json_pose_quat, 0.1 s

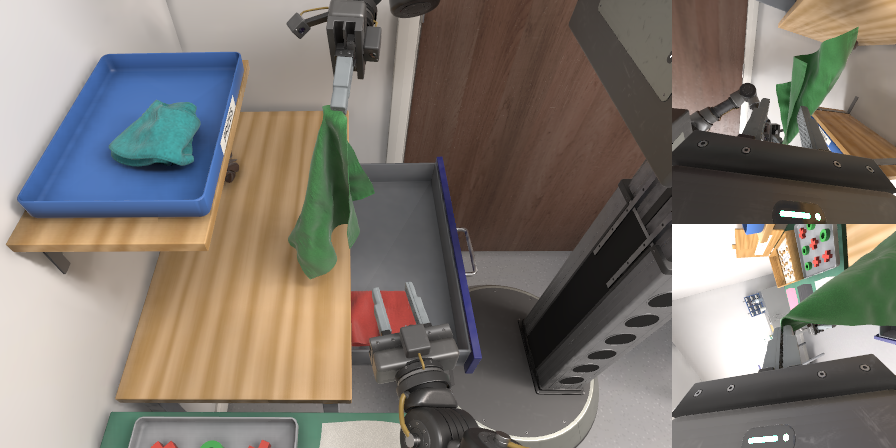R 492 19 1183, 13 91 -40, -5 -40 -91, 2. L 412 191 965, 20 -98 -8, 98 20 0, 40. Base. Camera 477 516 1557, 3 -61 -79, -100 -2 -2
{"right": {"position": [0.492, 0.019, 1.183], "rotation": [0.544, -0.836, 0.056, -0.038], "gripper": 0.002}, "left": {"position": [0.412, 0.191, 0.965], "rotation": [0.527, 0.462, 0.569, -0.429], "gripper": 0.040}, "base": [0.000, 0.000, 0.000]}

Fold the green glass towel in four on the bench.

{"right": {"position": [0.493, 0.019, 1.183], "rotation": [0.545, -0.836, 0.056, -0.038], "gripper": 0.000}, "left": {"position": [0.423, 0.180, 0.957], "rotation": [0.518, 0.473, 0.558, -0.442]}}
